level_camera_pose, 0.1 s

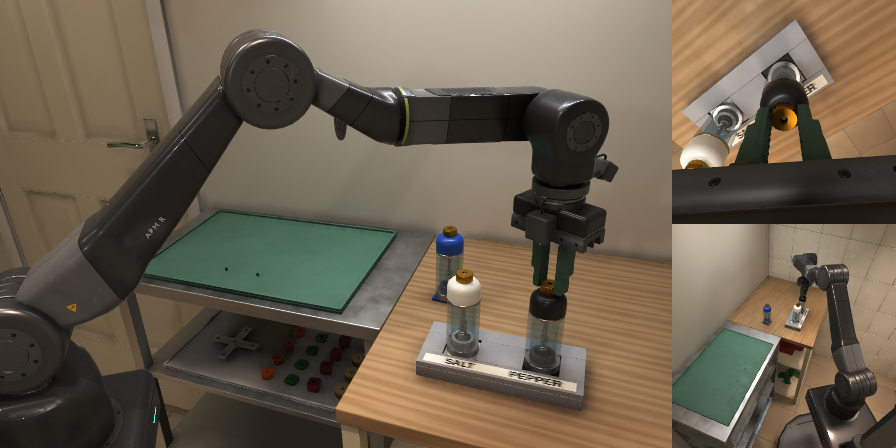R 270 431 683, 0 100 0, 58 0 -82, 23. Base. Camera 603, -3 43 90, 100 7 0
R568608421500600500558500418023 B500500500

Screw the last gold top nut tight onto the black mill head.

R567608421500600500514500401000
